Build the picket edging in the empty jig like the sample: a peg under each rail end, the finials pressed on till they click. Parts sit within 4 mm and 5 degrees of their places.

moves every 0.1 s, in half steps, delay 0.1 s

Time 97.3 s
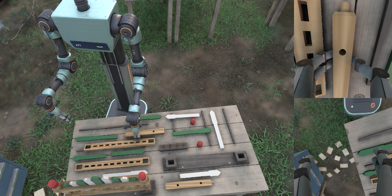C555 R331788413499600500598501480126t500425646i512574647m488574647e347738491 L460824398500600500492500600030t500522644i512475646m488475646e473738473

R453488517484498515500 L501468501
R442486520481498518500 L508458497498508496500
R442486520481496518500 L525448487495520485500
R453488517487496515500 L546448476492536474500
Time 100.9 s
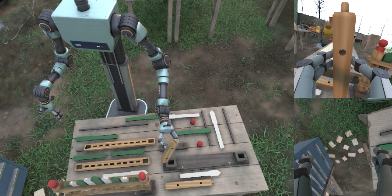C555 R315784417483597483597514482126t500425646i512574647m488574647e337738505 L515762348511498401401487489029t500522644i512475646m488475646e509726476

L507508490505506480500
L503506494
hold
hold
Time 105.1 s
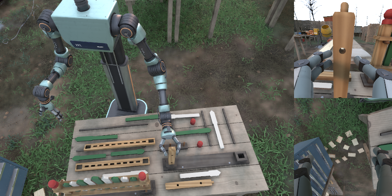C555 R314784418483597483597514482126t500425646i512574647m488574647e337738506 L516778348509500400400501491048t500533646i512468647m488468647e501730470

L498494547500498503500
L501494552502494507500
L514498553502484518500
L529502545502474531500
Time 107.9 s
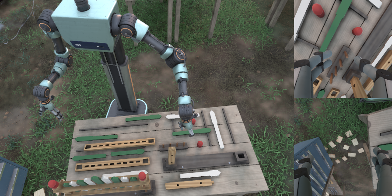C555 R314784418483597483597514482126t500425646i512574647m488574647e337738506 L543785384507600498553495416048t500533646i512468647m488468647e529704461

L499486510506496508500
hold
L497498503
hold
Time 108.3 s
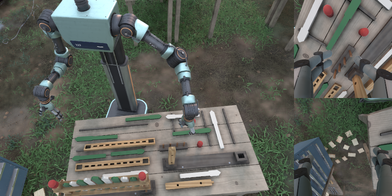C555 R314784418483597483597514482126t500425646i512574647m488574647e337738506 L543783385501600502556501417048t500533646i512468647m488468647e530703460

hold
hold
B499503498
B497512492
B493525484
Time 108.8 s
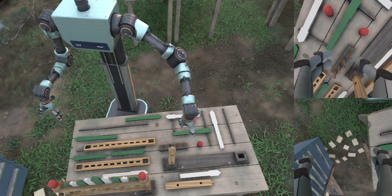C555 R314785418483597483597514482126t500425646i512574647m488574647e337738506 L543783385502600502555501417048t500533646i512468647m488468647e530703460

B490538476
B488549469
B486558464
B485562462
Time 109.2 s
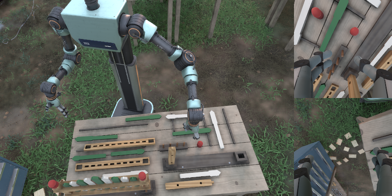C555 R328784428481597485595514473126t500425646i512574647m488574647e359738513 L552783374502600502548501412048t500533646i512468647m488468647e547703450

B485563461
B486561461
B487556464
B488548469
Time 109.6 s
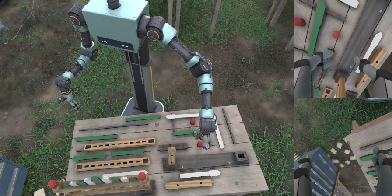C555 R346784438479597487592514463126t500425646i512574647m488574647e386738519 L563783360502600502538501407048t500533646i512468647m488468647e565704435

B490537475
B494525483
B497512492
B497507495
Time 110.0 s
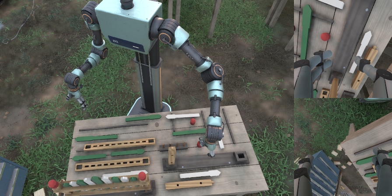C555 R355784442479597488590515458126t500425646i512574647m488574647e398738521 L568784352502600502532501405048t500533646i512468647m488468647e574703428

B492512491
B485526482
B479538474
B474548468
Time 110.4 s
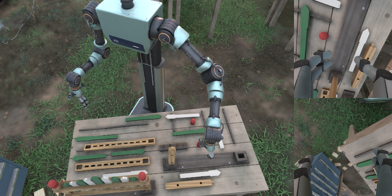C555 R360785448479597489588513454126t500425646i512574647m488574647e410738525 L568782349503600501528501404048t500533646i512468647m488468647e581703424

L516504501500500503500 B470555464
B468558461
L497498500 B469557461
B471555462
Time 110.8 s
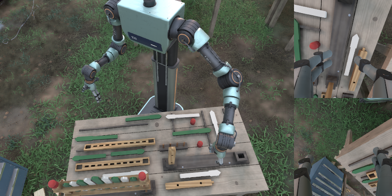C555 R384784461477597491582514445126t500425646i512574647m488574647e440738532 L580783339502600501517501402048t500533646i512468647m488468647e598703413

B475548466
B478541471
B483531478
B489519486
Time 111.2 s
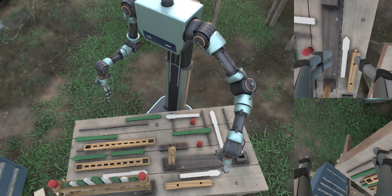C555 R399784468476597493577514438126t500425646i512574647m488574647e458738535 L585783331502600501510501400048t500533646i512468647m488468647e608703404

hold
hold
hold
hold
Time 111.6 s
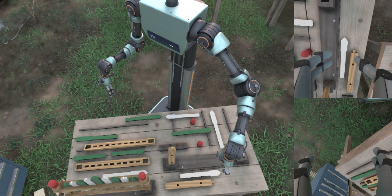C555 R401785470477597494576514437126t500425646i512574647m488574647e464738536 L585783330502600501508501400048t500533646i512468647m488468647e611703401

hold
hold
hold
hold
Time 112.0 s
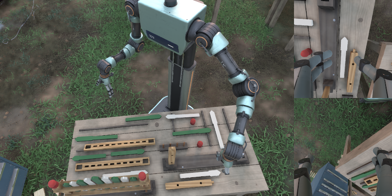C555 R402784470476597494576514437126t500425646i512574647m488574647e464738536 L586783330502600501508501400048t500533646i512468647m488468647e611703401

hold
hold
hold
R501502501 L501502501
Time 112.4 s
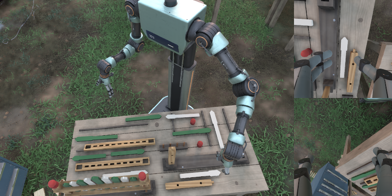C555 R402785470477597494576514437126t500425646i512574647m488574647e464738536 L585783330502600501508501400048t500533646i512468647m488468647e611703401

R503514503e501516499 L503514503e500516500
R502530504e500532500 L500528503e500532500
R500542503e500542500 L499540504e500544500
R499552501e501544499 L499550501e493550502
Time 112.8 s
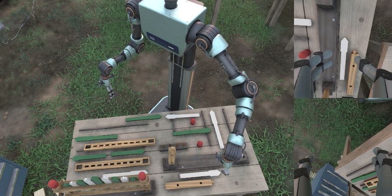C555 R402790470477597494576514437126t500425646i512574647m488574647e465743536 L585789330502600501508501400048t500533646i512468647m488468647e610709401

R499552501e501544499 L500550503e494550500
R500544503e500544500 L500542503e497546500
R500538503e500542500 L500536503e501542499
R500540503e500542500 L500538503e499544499
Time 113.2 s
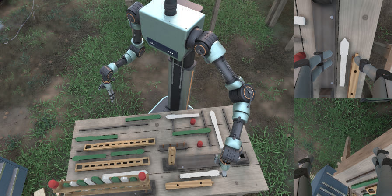C555 R402800470477597494576514437126t500425646i512574647m488574647e465752536 L585799330502600501508501400048t500533646i512468647m488468647e610719402

R500540503e499542499 L500538503e499544499
R500540503e499542499 L499538501e499542499
R499540501e499542499 L499538501e499542499
R499542501e499542499 L500540503e499544499
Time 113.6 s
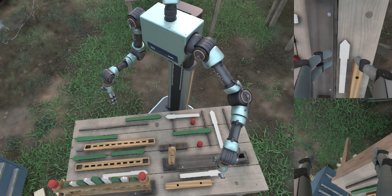C555 R402809470477597494576514437126t500425646i512574647m488574647e465761536 L585808330502600501508501400048t500533646i512468647m488468647e610728402

R500534503e499542499 L500534503e503538500
R500522503e497536500 L500520503e507528498
hold
hold
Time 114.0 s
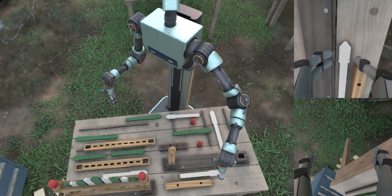C555 R402814470477597494576514437126t500425646i512574647m488574647e464768536 L585813330502600501508501400048t500533646i512468647m488468647e611733401

hold
L500500503
hold
L500500500t500498500i500501500m500501500
L503504494t500494499i500504499m500504499
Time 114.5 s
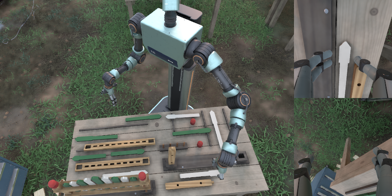C555 R402814470477597494576514437126t500425646i512574647m488574647e464768536 L585813330502600501508501400048t500533646i512468647m488468647e610733401

L504514490t500498500i500501500m500501500
L502530491t500494498i500505499m500505499
L501540496499502501500t500501500i500500501m500500501
L500538500
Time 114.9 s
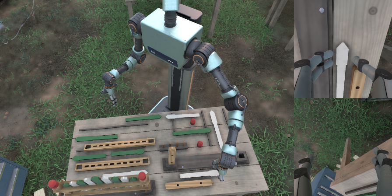C555 R402814470477597494576514437126t500425646i512574647m488574647e464768536 L586818328502600502508501400040t500528645i512472646m488471646e605738401

L501528501t500503501
L500516503499500499500i500499500
L499510501
L500506500
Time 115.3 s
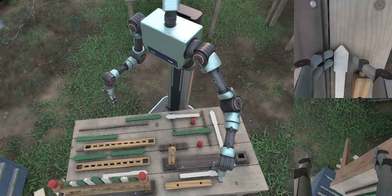C555 R402814470477597494576514437126t500425646i512574647m488574647e465768536 L586824328502600501507501400044t500531645i512470647m488470647e602740401

L500506500
L500504500
L499502501
L500502503
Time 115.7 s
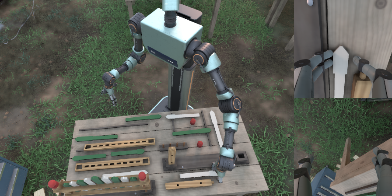C555 R402814470477597494576514437126t500425646i512574647m488574647e465768536 L586825327502600501507501400044t500531645i512470647m488470647e601741400

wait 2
Lt500493500i500507500m500507500
Lt500498500i500502500m500502500
Lt500488497i500509498m500510498
Lt500480493i500516495m500517495
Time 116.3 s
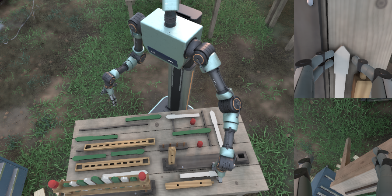C555 R402815470477597494576514437126t500425646i512574647m488574647e464768536 L586825327501600501507501400038t500528645i512473647m488472647e601741400

L501500501t500477491i500518494m500520494
L501492501t500481493i500517495
L500482503t500480493i500517495
L500470503
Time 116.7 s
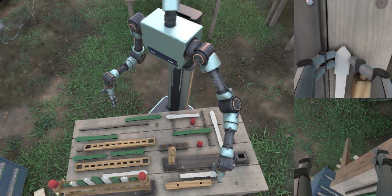C555 R402814470477597494576514437126t500425646i512574647m488574647e464768536 L586825327502600501507501400028t500522644i512477646m488477645e602740401

L500458503t500480492
L503442506503504497500
L504424514507510495500
L503404527512520492500
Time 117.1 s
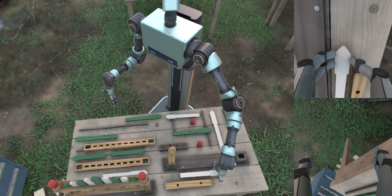C555 R402814470477597494576514437126t500425646i512574647m488574647e465768536 L586815328503600502505502400028t500522644i512477646m488477645e608734400

L496392543519530488500
L486392560523540483500
L471406579523546480500
L459430595520548478500
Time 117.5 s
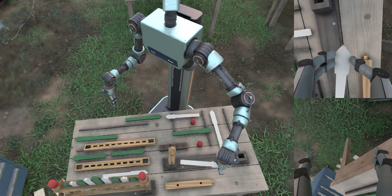C555 R402814470477597494576514437126t500425646i512574647m488574647e464768536 L585794338515598512483515403028t500522644i512477646m488477645e616722398

L447458606513546480500
L437488608505540486500
L430512604500530494500
L424528599492518503500
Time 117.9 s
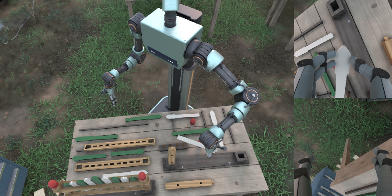C555 R402815470477597494576514437126t500425646i512574647m488574647e465768536 L574788359532594511456525414028t500522644i512477646m488477645e617729403

L421536596488508511500
L421538593485496516500
L422538592485486519500
L427536590484476521500
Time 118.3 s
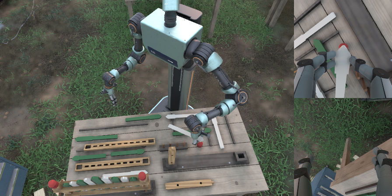C555 R402814470477597494576514437126t500425646i512574647m488574647e465768536 L557796378524597501452513413028t500522644i512477646m488477645e610748421

L432534590487468520500
L444532589490460520500
L456530584494456516500
L471530579496456510500
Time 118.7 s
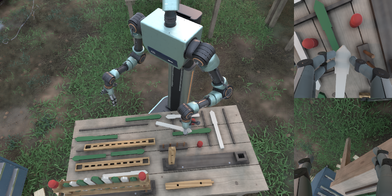C555 R402815470477597494576514437126t500425646i512574647m488574647e464768536 L544803397511599497474499403028t500522644i512477646m488477645e599761448

L483532576500458506500
L493532567503464503500
L498530550503474500500
L502528531503484500500
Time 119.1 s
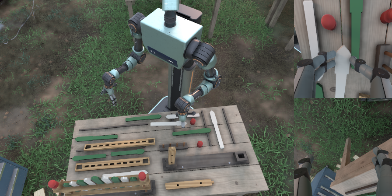C555 R402815470477597494576514437126t500425646i512574647m488574647e464768536 L541810411508600499502499400028t500522644i512477646m488477645e590761469

L502520515501492499500
L503510506
hold
L501500501
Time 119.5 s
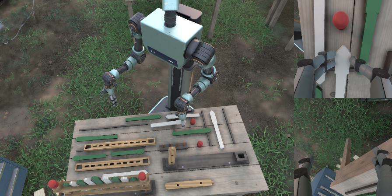C555 R402815470477597494576514437126t500425646i512574647m488574647e464768536 L541814414509600501508500400028t500522644i512477646m488477645e589761472

hold
L501502501500500503500
L504514498497498506500
L506526497497498506500
L503534500499498504500
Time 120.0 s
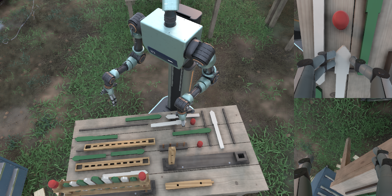C555 R402815470477597494576514437126t500425646i512574647m488574647e464768536 L541816414506600500508499400028t500522644i512477646m488477645e592760472

L501532501
L501524501499500501500
L500512500
hold
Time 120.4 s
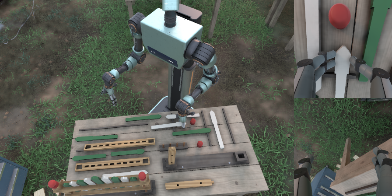C555 R402815470477597494576514437126t500425646i512574647m488574647e464768536 L541822414505600499509499400028t500522644i512477646m488477645e592760472

hold
hold
L501500501
Lt500482493i500514496m500514496
Lt500492498i500506499m500506499
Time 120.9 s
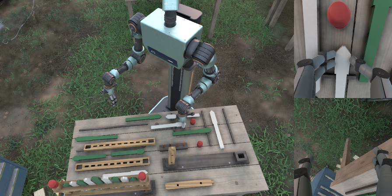C555 R402815470477597494576514437126t500425646i512574647m488574647e464768536 L541822414505600499509499400028t500522644i512477646m488477645e592760472

L501498501t500501500i500499500m500499500
Lt500502500i500498500m500498500
Lt500503500i500497500m500497500
Lt500503500i500496500m500496500
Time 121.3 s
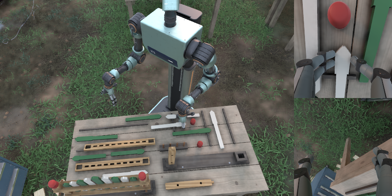C555 R402815470477597494576514437126t500425646i512574647m488574647e464768536 L541822414505600499509499400033t500525645i512475646m488474646e592760472

Lt500506500i500495500m500495500
Lt500506500
Li500497500
Lt500502501m500498501
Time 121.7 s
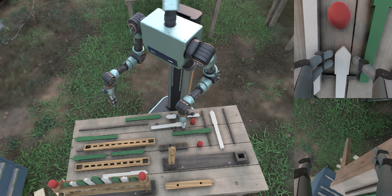C555 R402815470477597494576514437126t500425646i512574647m488574647e464768536 L541822414505600499509499400043t500531645i512470646m488470646e592760472

Lt500501501
L501494501
L501486501
L501474501
L503464497
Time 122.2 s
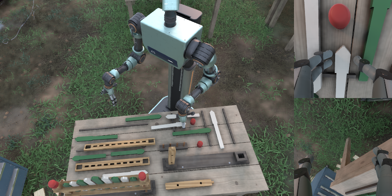C555 R402815470477597494576514437126t500425646i512574647m488574647e464768536 L541819414505600499509499400046t500532646i512469646m488468647e593760472

L513450480500506494500
L527442455498512487500
L540450423499518480500
L544466397502520477500
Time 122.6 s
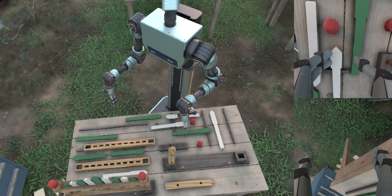C555 R402815470477597493576514437126t500425646i512574647m488574647e464768536 L546809405513599497501497400046t500532646i512469646m488468647e599760457

L539482379505516477500
L531492374506510481500
L521496373507504490500
L515496370504500496500
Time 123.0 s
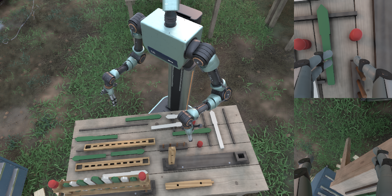C555 R402815470477597494576514437126t500425646i512574647m488574647e464768536 L553807378525597500493502400046t500532646i512469646m488468647e600757428

L511494372504496501500
L508492372503494506500
L505490369502492510500
L505490367498490514500
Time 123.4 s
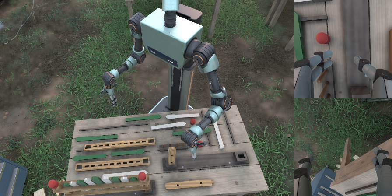C555 R402814470477597494576514437126t500425646i512574647m488574647e465768536 L555806351522597505497506400046t500532646i512469646m488468647e592752409

L504492374497490519500
L504492377495490520500
L503498389493490520500
L501506404491492519500
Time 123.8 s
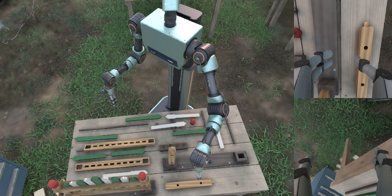C555 R402815470477597494576514437126t500425646i512574647m488574647e465768536 L555805325508600504504504400046t500532646i512469646m488468647e583745395

L502516429492494515500
L499524453493496510500
L499528477
L500526492496500502500
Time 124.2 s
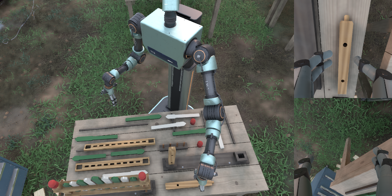C555 R402815470477597494576514437126t500425646i512574647m488574647e465768536 L555809313500600501507501400046t500532646i512469646m488468647e577741389

L501516499
hold
hold
L499506504t500501500i500498501m500499500
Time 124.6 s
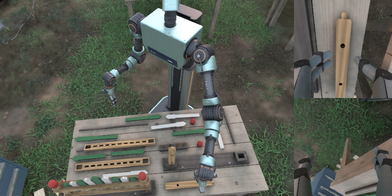C555 R402814470477597494576514437126t500425646i512574647m488574647e465768536 L555812312500600500507500400046t500532646i512469646m488468647e575741389

L496518504
L496534504i500499500
L497544503t500501500
L500540503
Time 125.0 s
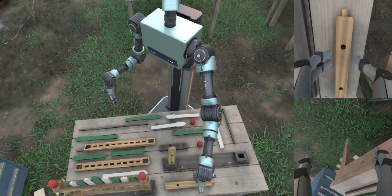C555 R402815470477597494576514437126t500425646i512574647m488574647e465768536 L554819313500600500507500400048t500533646i512468647m488468647e572741388

L500530503
L500516503497500500500
L500508503
L500502503
